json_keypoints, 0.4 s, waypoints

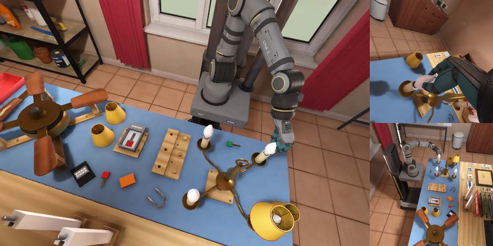R 367 234 1009, -1 1 -100, 90 44 -1, 11, tips 13 24 104, 13 58 105, 5 38 53. Base. Camera 704 -23 1511, -54 -10 -83, -27 96 6
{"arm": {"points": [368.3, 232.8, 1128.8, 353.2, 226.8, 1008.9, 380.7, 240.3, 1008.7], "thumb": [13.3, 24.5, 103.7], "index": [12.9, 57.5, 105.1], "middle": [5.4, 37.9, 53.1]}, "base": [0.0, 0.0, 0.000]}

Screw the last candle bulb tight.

{"arm": {"points": [368.1, 232.3, 1127.9, 359.1, 236.9, 1008.0, 377.0, 228.0, 1007.9], "thumb": [14.7, 34.9, 100.9], "index": [15.0, 43.1, 100.9], "middle": [5.4, 37.9, 53.0]}, "base": [-0.1, 0.0, 0.000]}
